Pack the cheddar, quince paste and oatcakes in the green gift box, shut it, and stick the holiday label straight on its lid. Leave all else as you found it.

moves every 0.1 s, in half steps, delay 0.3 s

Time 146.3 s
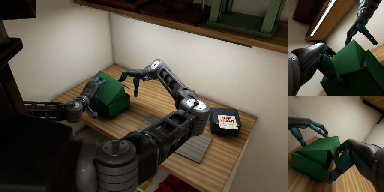C537 R479668490463593505431469566096t515488623i521608623m504607625r487607621e539625388 L444666482520562576479578441096t514514622i521396625m504394625r488393622e342640408

R487490487i504503498 Lt504496501
R487488487 Lt504495501
R489490489
R487492490i504502499 Lt503496501
R490498493
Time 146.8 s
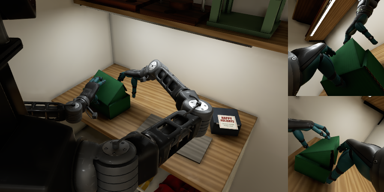C537 R477667488463593505432469566096t515488623i520608623m504607625r487607621e540625386 L444667481520562576479578441096t515512622i521396625m504394625r488393622e342640408

R491502494i505502499
Lt504496501
Li501497499
Li501498499
Ri504502499
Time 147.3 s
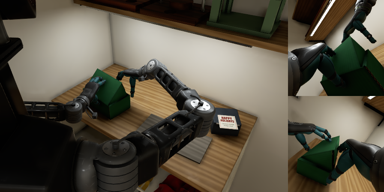C537 R475665486463593505432469566096t515488623i520608623m504607625r487607621e541624385 L444667481520562576479578441096t515512622i521396625m504394625r488393622e342640408

R497504497499498501500 L503498503496500501500i500499500
R499512499494498506500 L504502510484500504500
R500522500489498509500 L506504514475500509500e513476513
R500526503487496510500 L507506516473500510500i500499500e514472514
R503524506489496511500 L506506514476498507500e514474511
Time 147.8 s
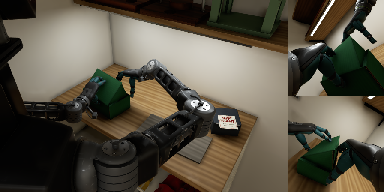C537 R475665486463593505432469567096t515488623i521608623m504607625r487607621e541624385 L444667482519563575478577440096t515512622i521396625m504394625r488393622e342640408

R506524506489498511500 L506506511479498507500t503496501
R509518508490498510500 L506508511477500509500
R518500521i504503498 L506510514472500509500i500502501
R527478530 L504514516468498510500
R530458532 L503514514466498511500
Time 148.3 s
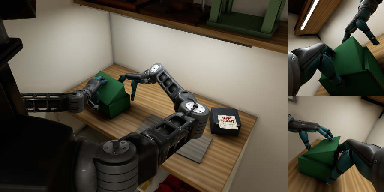C537 R476671486455589496435470570096t515488623i521607624m504607625r487607621e538628388 L445668484514578561474563426096t516511622i521393624m504394625r488393622e345634411

R531450525i500504498 L503514511466500511500
R537440506i497501500e508470500 L503514508469500511500t501497501i499502501
R537442489i497500500e525470489 L501512507473500510500
R527462487e523480486 L501512504476500507500
R508486494i499499500 L500510503479500507500t499498500
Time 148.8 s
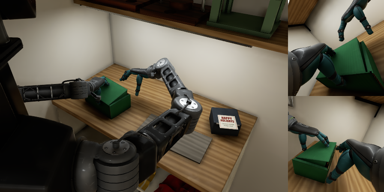C537 R482666492452588494435470570096t515488623i525606624m504607625r487607621e532627392 L446672486506592539469539413096t517510623i521394624m504394625r488393622e350629413

L500506503487500504500
Lt499499500i500499500
hold
L499508499t499499501
L499506499i500499500
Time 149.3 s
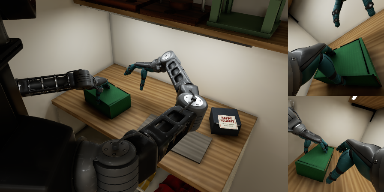C537 R487658491453588494435470570096t515488623i521605624m504607625r487607621e536623391 L446674487500598521467520408096t517508623i521396625m504393625r488393622e355626414

L499504499m501501501
L500502500t499502500
L500498500t499504500i501499500
L500496500e503490503
L500494500
L499490501
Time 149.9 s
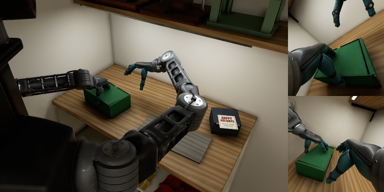C537 R487658491453588494435470570096t515488623i521606624m504607625r487607621e536623391 L446674486501598521468520408096t516508624i521395624m504393625r488393622e355626414

L499486501
L501480501
L501468501
L500460500t500501500
L500462500
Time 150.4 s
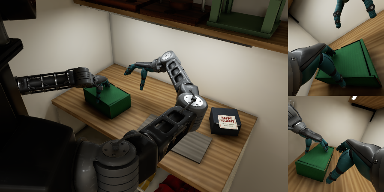C537 R487658491453588494435470570096t515488623i521606624m504607625r487607621e536623391 L446671487500598521467520407096t515512623i522394624m505394626r488393622e355624415

L500472500
L500476500
L500480500
L500488500
L500496500
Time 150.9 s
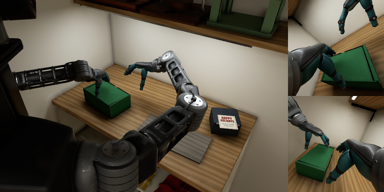C537 R487658491453588494435470570096t515488623i521606624m504607625r487607621e536623391 L446664487500598521467520408096t515512623i522394624m505394626r488393622e355621415

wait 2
B500500499
B500500492
B500500481
B500500467
B500500455
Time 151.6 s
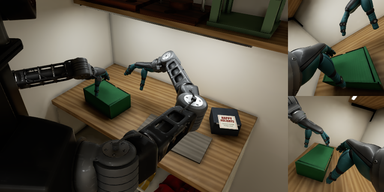C537 R487658491453588494435470570096t515488623i521606624m504607625r487607621e536623390 L446661486500598521467520408096t515512623i522394624m505394626r488393622e354620415

B500500445
B500500436
B500500428
B500500422
B500500419
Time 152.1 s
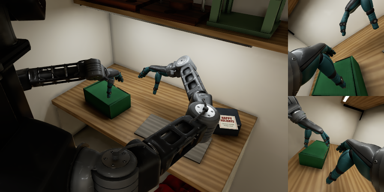C537 R507658482452588500444470577096t515488623i521606624m504607625r487607621e544623376 L466661482503598520456519412096t515513623i522394624m505394626r488393622e367620423

B500500418
B500500418
B500500420
B500500425
B500500432
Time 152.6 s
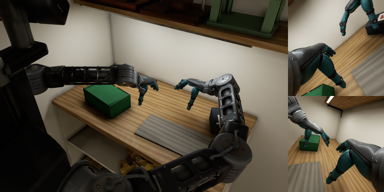C537 R548658452454588513467470589096t515488623i521606624m504607625r487607621e554623341 L508661464508598519434519427096t515513623i522394624m505394626r488393622e396619434

B500500441
B500500451
B500500462
B500500474
B500500487
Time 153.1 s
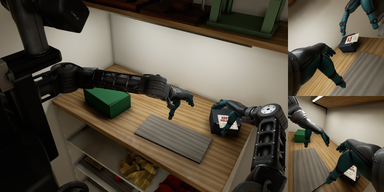C537 R577658416459588524491470595096t515488623i521606624m504607625r487607621e554623307 L541661438513598516418519446096t515513623i522394624m505394626r488393622e426619437

hold
hold
hold
hold
hold
